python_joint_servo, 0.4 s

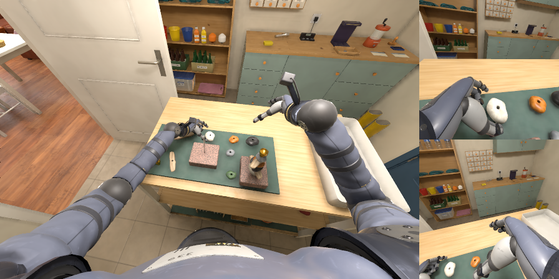R joints 21 42 -13 136 -157 93 -87, 514 -242 308, 46 45 -77, 71 -71 0, 96, tips 15 -12 123, 21 106 124, 4 106 125, -13 107 122, -28 104 102. L joints 38 9 -43 60 56 -36 24, 642 -33 52, -8 -66 -75, -99 12 0, 56, tips 15 2 124, 15 -96 126, 6 -43 74, -10 -40 66, -22 -39 60. Torso joints 830. Base. Head -5 53. Camera 124 -7 683, 60 -5 -80, -9 -100 0
right.servo_j([0.361, 0.728, -0.225, 2.372, -2.743, 1.620, -1.512])
right.gripper.move(0.096)
right.move_thumb(0.015, -0.012, 0.123)
right.move_index(0.021, 0.106, 0.124)
right.move_middle(0.004, 0.106, 0.125)
right.move_ring(-0.013, 0.107, 0.122)
right.move_little(-0.028, 0.104, 0.102)
left.servo_j([0.661, 0.158, -0.747, 1.039, 0.969, -0.631, 0.421])
left.gripper.move(0.056)
left.move_thumb(0.015, 0.002, 0.124)
left.move_index(0.015, -0.096, 0.126)
left.move_middle(0.006, -0.043, 0.074)
left.move_ring(-0.010, -0.040, 0.066)
left.move_little(-0.022, -0.039, 0.060)
torso.move(0.830)
base.move(0.000, 0.000, 0.000)
head.move(-0.088, 0.929)

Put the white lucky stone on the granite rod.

left.servo_j([0.654, 0.108, -0.756, 0.957, 0.969, -0.573, 0.385])
left.gripper.move(0.049)
left.move_thumb(0.014, -0.004, 0.124)
left.move_index(0.015, -0.093, 0.125)
head.move(-0.087, 0.929)
